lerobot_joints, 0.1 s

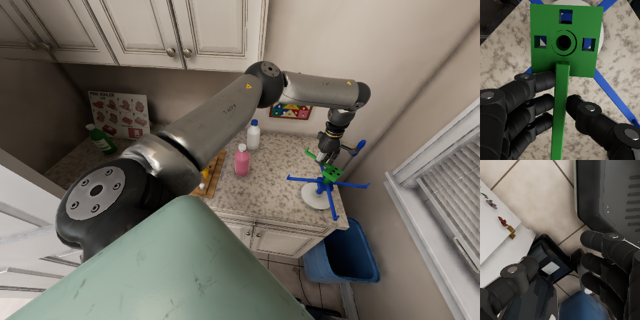R joints 12 29 -122 49 5 -17 27, 60 -327 558, -1 0 -100, 0 100 0, 40, tips 0 -30 145, 23 28 146, 0 28 146, -23 28 146. L joints 100 13 -115 57 -68 22 128, 690 122 1141, 7 -10 -99, -98 15 -9, 8, tips 0 13 145, 23 -12 146, 0 -12 146, -23 -12 147. Torso joints 939. Base. Head 45 48. Camera 111 54 1664, 47 47 -74, 70 -71 0
{"right_j1.pos": 11.8, "right_j2.pos": 29.5, "right_j3.pos": -122.4, "right_j4.pos": 48.7, "right_j5.pos": 4.5, "right_j6.pos": -17.3, "right_j7.pos": 26.5, "right_grip.pos": 32, "right_thumb_x.pos": 0.0, "right_thumb_y.pos": -29.9, "right_thumb_z.pos": 144.8, "right_index_x.pos": 23.0, "right_index_y.pos": 27.6, "right_index_z.pos": 146.4, "right_middle_x.pos": 0.0, "right_middle_y.pos": 27.6, "right_middle_z.pos": 146.4, "right_ring_x.pos": -23.0, "right_ring_y.pos": 27.6, "right_ring_z.pos": 146.4, "left_j1.pos": 100.0, "left_j2.pos": 12.9, "left_j3.pos": -115.4, "left_j4.pos": 57.1, "left_j5.pos": -68.1, "left_j6.pos": 21.5, "left_j7.pos": 128.3, "left_grip.pos": 6, "left_thumb_x.pos": 0.0, "left_thumb_y.pos": 13.5, "left_thumb_z.pos": 144.7, "left_index_x.pos": 23.0, "left_index_y.pos": -12.5, "left_index_z.pos": 146.1, "left_middle_x.pos": 0.0, "left_middle_y.pos": -12.3, "left_middle_z.pos": 146.2, "left_ring_x.pos": -23.0, "left_ring_y.pos": -11.8, "left_ring_z.pos": 146.6, "t1.pos": 938.9, "forward.pos": 0.0, "left.pos": 0.0, "turn_left.pos": 0.0, "pan.pos": 44.7, "tilt.pos": 48.0}

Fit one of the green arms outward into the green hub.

{"right_j1.pos": 11.8, "right_j2.pos": 29.5, "right_j3.pos": -122.4, "right_j4.pos": 48.7, "right_j5.pos": 4.5, "right_j6.pos": -17.3, "right_j7.pos": 26.5, "right_grip.pos": 32, "right_thumb_x.pos": 0.0, "right_thumb_y.pos": -29.8, "right_thumb_z.pos": 144.9, "right_index_x.pos": 23.0, "right_index_y.pos": 27.9, "right_index_z.pos": 146.5, "right_middle_x.pos": 0.0, "right_middle_y.pos": 27.9, "right_middle_z.pos": 146.5, "right_ring_x.pos": -23.0, "right_ring_y.pos": 27.9, "right_ring_z.pos": 146.5, "left_j1.pos": 100.0, "left_j2.pos": 12.8, "left_j3.pos": -115.4, "left_j4.pos": 56.9, "left_j5.pos": -68.2, "left_j6.pos": 21.5, "left_j7.pos": 128.3, "left_grip.pos": 7, "left_thumb_x.pos": 0.0, "left_thumb_y.pos": 13.2, "left_thumb_z.pos": 144.5, "left_index_x.pos": 23.0, "left_index_y.pos": -13.0, "left_index_z.pos": 146.1, "left_middle_x.pos": 0.0, "left_middle_y.pos": -12.6, "left_middle_z.pos": 146.2, "left_ring_x.pos": -23.0, "left_ring_y.pos": -12.1, "left_ring_z.pos": 146.4, "t1.pos": 938.9, "forward.pos": -0.1, "left.pos": 0.0, "turn_left.pos": 0.0, "pan.pos": 44.6, "tilt.pos": 48.0}
